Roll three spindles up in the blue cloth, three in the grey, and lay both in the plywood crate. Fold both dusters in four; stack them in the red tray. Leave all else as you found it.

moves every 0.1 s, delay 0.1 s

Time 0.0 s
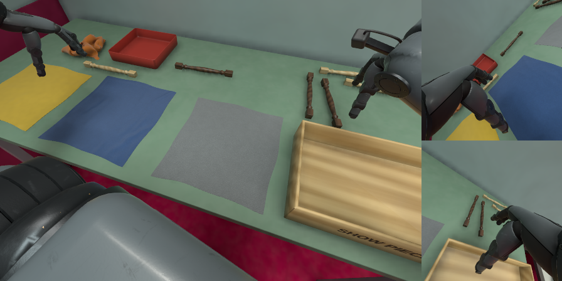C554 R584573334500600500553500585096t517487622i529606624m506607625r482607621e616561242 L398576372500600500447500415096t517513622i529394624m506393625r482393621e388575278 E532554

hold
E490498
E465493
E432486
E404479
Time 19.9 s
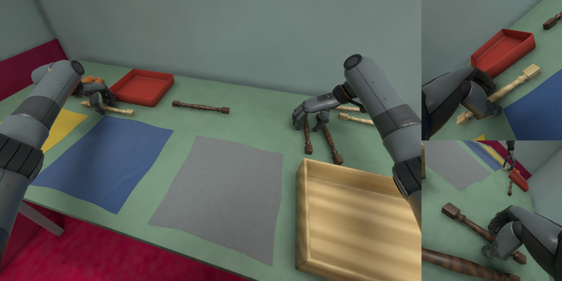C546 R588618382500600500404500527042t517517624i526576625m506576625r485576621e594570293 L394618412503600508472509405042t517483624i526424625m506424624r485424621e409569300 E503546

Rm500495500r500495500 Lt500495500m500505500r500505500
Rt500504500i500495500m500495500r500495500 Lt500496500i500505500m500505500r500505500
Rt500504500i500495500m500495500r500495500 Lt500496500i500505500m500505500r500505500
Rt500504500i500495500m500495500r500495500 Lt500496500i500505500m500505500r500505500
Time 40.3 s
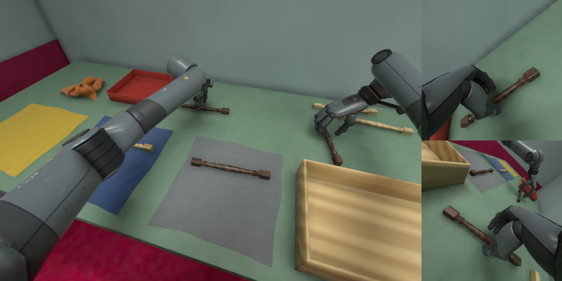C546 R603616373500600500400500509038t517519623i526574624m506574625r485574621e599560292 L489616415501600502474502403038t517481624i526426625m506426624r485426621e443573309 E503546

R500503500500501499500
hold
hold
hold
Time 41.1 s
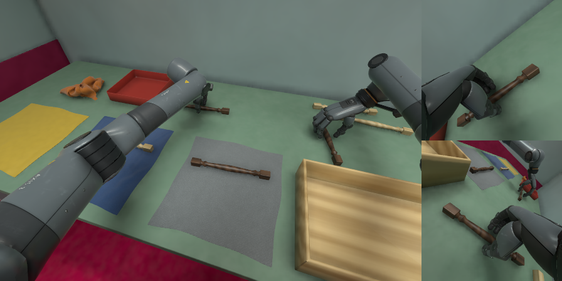C546 R603618373501600500400501510038t517519623i526574624m506574625r485574621e599561292 L489618415501600502475502403038t517481624i526426625m506426624r485426621e443574309 E503546

L500502500
L500502500
L500502500
L500502500
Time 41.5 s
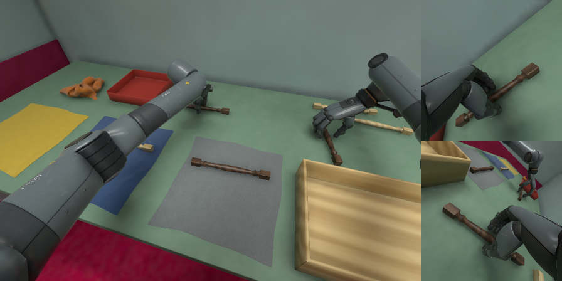C546 R603618373501600500400501510038t517519623i526574624m506574625r485574621e599561292 L489619415501600502475502403038t517481624i526426625m506426624r485426621e443575309 E503546

L500500500
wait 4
Lt500499500
hold
R500501500
R500502500
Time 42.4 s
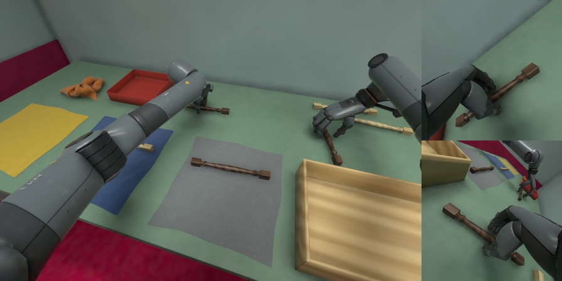C546 R603618373501600500400501510038t517519623i526574624m506574625r485574621e599560292 L489619415501600502475502403038t517481624i526426625m506426624r485426621e444574309 E503546

R500502500
R500502500
R500503500
hold
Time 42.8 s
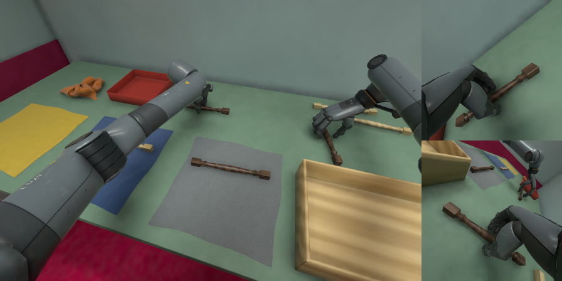C546 R603619373501600500400501510038t517519623i526574624m506574625r485574621e599561292 L489619415501600502475502403038t517480624i526426625m506426624r485426621e443574309 E503546

R500502500
R500500500 Lt501500500
hold
Lt500501500
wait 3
Rt500504500i500496500m500496500r500495500 Lt500495500i500505500m500504500r500505500
Rm500495500 Li499506500m500505500r501506500
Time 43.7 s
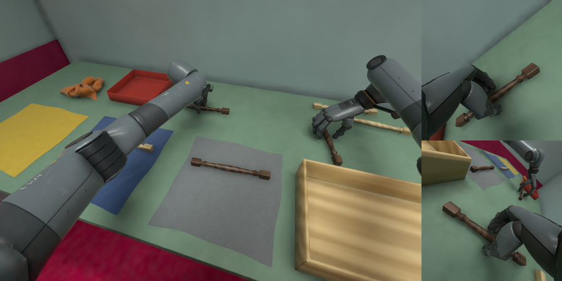C546 R603619373501600500400501510038t517519623i526574624m506574624r485574621e599561293 L489619415501600502475502403038t517481624i526426625m506426624r485426621e444574309 E503546

Rt500504500i500496500m500495500r500495500 Lt500495500i499506500m500505500r501506500
Rt500504500i500496500m500495500r500495500 Lt500495500i499506500m500505500r501506500
Ri500496500m500495500r500495500 Lt500496500i499506500m500505500r501506500
Rt500503500i500496500m500495500r500495500 Lt500495500i499506500m500505500r501506500
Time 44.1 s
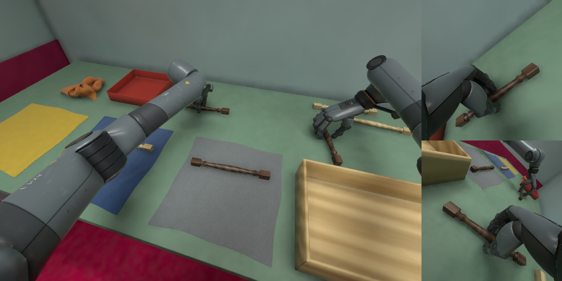C546 R603619373501600500400501510028t517524623i526569624m506568624r486568621e599561293 L489619415501600502475502403026t517475624i525434625m506432624r486433621e444575309 E503546

Rt500503500i500496500m500495500r500495500 Lt500495500i499506500m500505500r501506500
Rt500503500i500496500m500495500r500495500 Lt500495500m500505500r501506500
Rt500503500i500496500m500495500r500495500 Lt500500499i500501499m500505500r501506499
Rt500499500i500496500m500499500r500495500 Lt500497499i500504499m500501500r500502499
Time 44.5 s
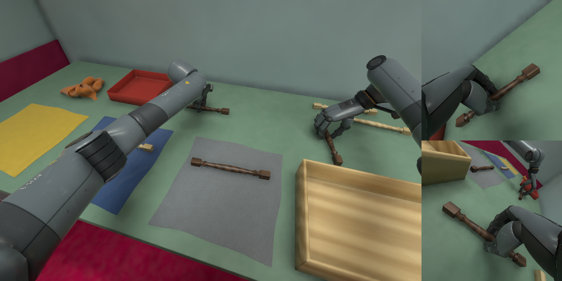C546 R603619373501600500400501510019t517527623i525564624m506562625r486561621e599561293 L489619415501600502475502403017t517472624i525439626m506438625r486440622e444574309 E503546

Ri500496500m500501500r501494500 Lt500491498i500506498r500502499
Ri500495500r500500499 Lt501487497i499507498m500500499
Rt500505499i500499499m500498499r500498499 Lt501485497i499508498m500502499
Rt500510498i500499499m500496499
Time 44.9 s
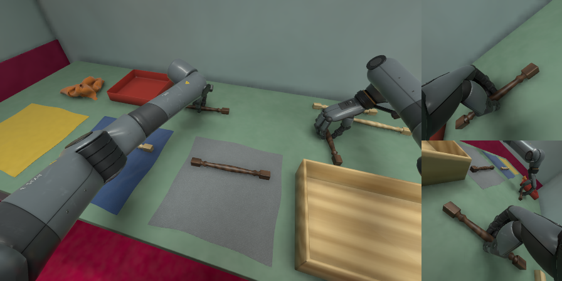C546 R603619373501600500400501510020t517525624i525560625m506562625r487557621e599561293 L489619415501600502475502403017t517473624i525440625m506439625r486442621e444575309 E503546

Rt501513497i500497498r500499500 Lt501487497m500502499
Ri500495498m500497499
Rt500510498r500498499
hold
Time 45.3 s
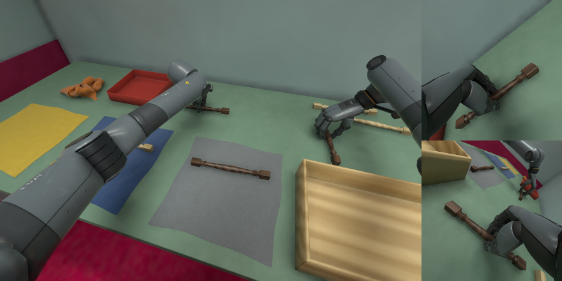C546 R603619373501600500400501510016t517528623i525561624m506560624r486558621e599561293 L489619415501600502475502403016t517472624i525440626m506439624r486441621e443575309 E503546

hold
hold
Re500495501
Re500491501
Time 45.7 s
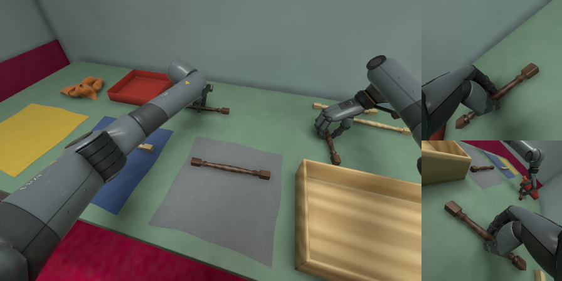C546 R603619373501600500400501510016t517528623i525561624m506560624r487557621e599561293 L489619415501600502475502403016t517472624i525440626m506439624r486441621e443575309 E503546

Re500490501
hold
Re498492502
hold
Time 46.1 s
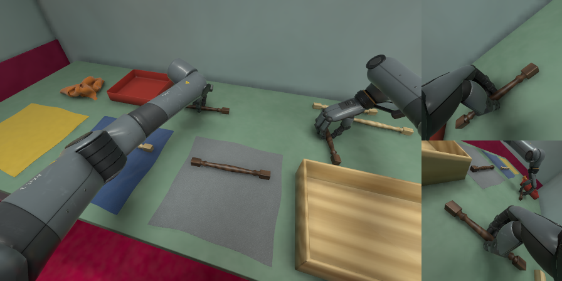C546 R603619373501600500400501510016t517528623i525561624m506560624r487557621e599557293 L489619415501600502475502403016t517472624i525440626m506439624r486441621e444574309 E503546

hold
hold
R500497499
R500493499
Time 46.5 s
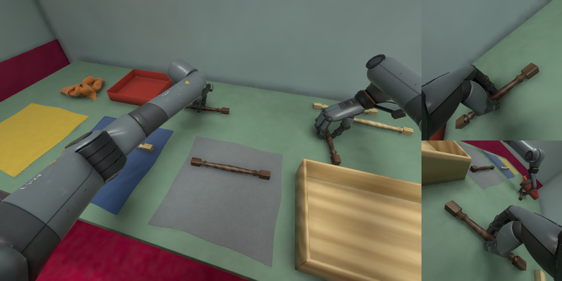C546 R603619373501600500400501510016t517528623i525561624m506560624r487557621e598556294 L489619415501600502475502403016t517472624i525440626m506439624r486441621e443574309 E503546

R500487500
R499481501
R497478500500502500500
R493478499500504501500
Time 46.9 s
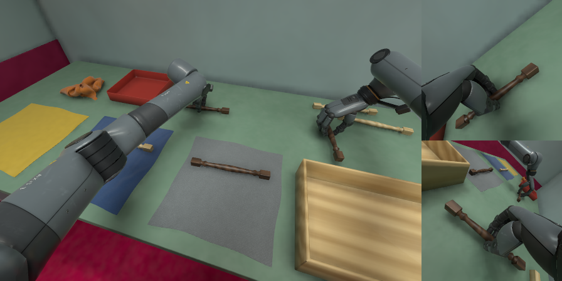C546 R603614373501600500400501510016t517528623i525561624m506560624r487557621e600554292 L489619415501600502475502403016t517472624i525440626m506439624r486441621e443574309 E503546

R487482497501507501500
R480487495501511502500e526487474 Le500500500
R474491493501514503500
R470493493502515503500
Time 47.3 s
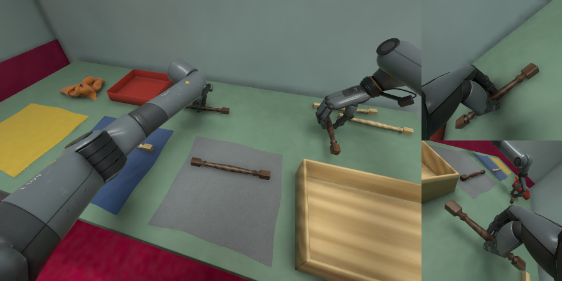C546 R597606372499600501402499520016t517528623i525561624m506560624r487557621e609549284 L489619415501600502475502403016t517472624i525440626m506439624r486441621e443574309 E503546

R469495492502516503500
R469496492502517503500
R469495492502517503500
R469495493502516503500
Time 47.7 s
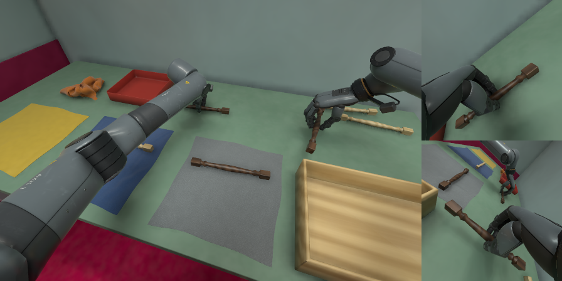C546 R584603369496600504410495543016t517528623i525561624m506560624r487557621e617544273 L489619415501600502475502403016t517472624i525440626m506439624r486441621e443574309 E503546

R469495493502516503500
R469495493502516503500
R469495493502517503500e503487489
R469495492502517503500
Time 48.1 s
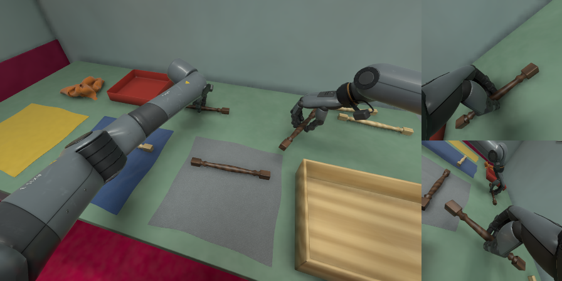C546 R571601366494599508424490564016t517528623i525561624m506560624r487557621e621540265 L489619415501600502475502403016t517472624i525440626m506439624r486441621e443574309 E503546

R469495492502516503500
R469496492502516503500
R469497490502516503500
R469499487503516502500
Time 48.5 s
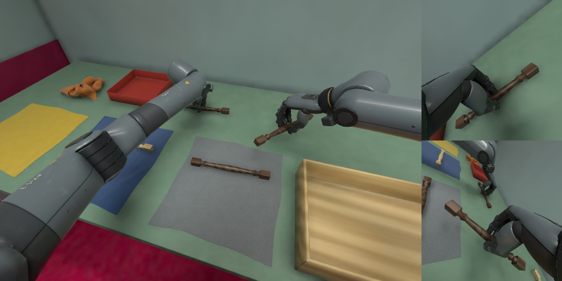C546 R557599363493599513442485580016t517528623i525561624m506560624r487557621e621537263 L489619415501600502475502403016t517472624i525440626m506439624r486441621e444574309 E503546

R470502485504516502500
R472504482505516501500
R472506479506516501500
R472507478506516500500
